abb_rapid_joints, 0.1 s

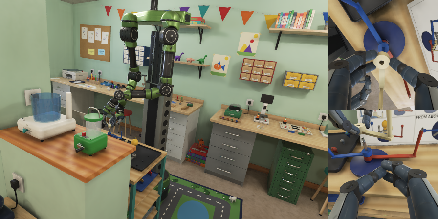R joints -12 -24 67 108 -52 -33, 334 -60 828, 86 34 -37, 37 -93 0, 0, tips 0 -3 144, 12 5 146, -12 5 146. L joints -33 -8 93 -10 -49 -161, 408 17 876, -5 -1 -100, 95 -32 -4, 19, tips 0 18 145, 12 -18 146, -12 -19 146. Torso joints 800. Base. Camera 1191 1171 1443, -74 -61 -29, -66 75 11
T_ROB_R: MoveAbsJ [-12.4,-24.0,67.3,107.7,-51.9,-32.6], vmax, fine, tool0;
T_ROB_R: g_MoveTo 0.0;
T_ROB_R: Set_thumb [0.0,-3.4,144.2];
T_ROB_R: Set_index [11.5,4.8,145.8];
T_ROB_R: Set_middle [-11.5,4.8,145.8];
T_ROB_L: MoveAbsJ [-33.3,-7.8,93.1,-10.4,-48.7,-160.6], vmax, fine, tool0;
T_ROB_L: g_MoveTo 19.5;
T_ROB_L: Set_thumb [0.0,18.2,144.6];
T_ROB_L: Set_index [11.5,-18.2,145.9];
T_ROB_L: Set_middle [-11.5,-18.6,145.9];
Set_torso [799.5];
Set_base [0.0,0.0,0.0];

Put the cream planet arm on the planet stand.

T_ROB_R: g_MoveTo 0.5;
T_ROB_R: Set_thumb [0.0,-2.7,144.0];
T_ROB_R: Set_index [11.5,3.9,146.0];
T_ROB_R: Set_middle [-11.5,3.9,146.0];
T_ROB_L: MoveAbsJ [-33.1,-7.5,90.2,-10.5,-45.8,-160.1], vmax, fine, tool0;
T_ROB_L: g_MoveTo 4.6;
T_ROB_L: Set_thumb [0.0,10.4,141.8];
T_ROB_L: Set_index [11.5,-12.0,143.8];
T_ROB_L: Set_middle [-11.5,-11.3,143.8];
Set_base [0.1,-0.1,0.0];
